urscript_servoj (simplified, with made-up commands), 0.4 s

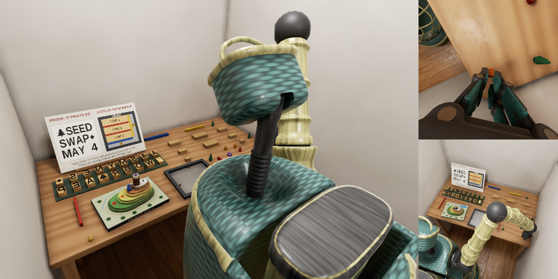R joints 154 14 -47 118 18 -36 70, 461 -643 74, 0 1 -100, 73 -68 -1, 12. Torso joints 516. Base. Camera -219 348 740, 69 -54 -49, -59 -80 5
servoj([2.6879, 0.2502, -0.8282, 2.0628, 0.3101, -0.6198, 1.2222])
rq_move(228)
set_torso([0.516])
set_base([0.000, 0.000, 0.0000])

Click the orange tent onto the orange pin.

servoj([2.7693, 0.0605, -0.7922, 2.1381, 0.3418, -0.7298, 1.2914])
rq_move(255)
set_base([0.000, 0.000, -0.0003])
